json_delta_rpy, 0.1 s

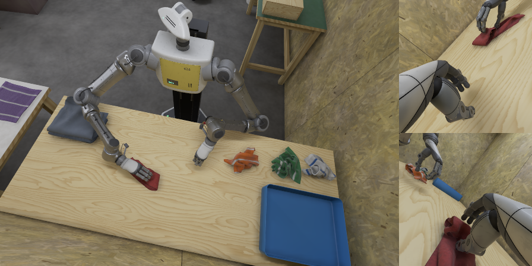R 640 -89 40, 20 57 -79, 27 75 61, 49, tips 13 18 135, 26 83 136, 6 83 136, -11 85 132. L 485 197 75, 0 0 -100, -93 38 0, 43, tips 14 -21 134, 25 -80 135, 6 -81 135, -11 -81 131. Base. Camera 835 178 1150, -43 -1 -90, -18 98 8

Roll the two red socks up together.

{"right": {"position": {"x": -1.0, "y": -1.3, "z": 0.2}, "rotation": {"roll": -3.5, "pitch": 1.2, "yaw": 0.0}, "grip": 0.59, "thumb": {"thumb_x": 0.3, "thumb_y": 1.6, "thumb_z": 0.4}, "ring": {"ring_x": -0.2, "ring_y": 1.7, "ring_z": -0.3}}}
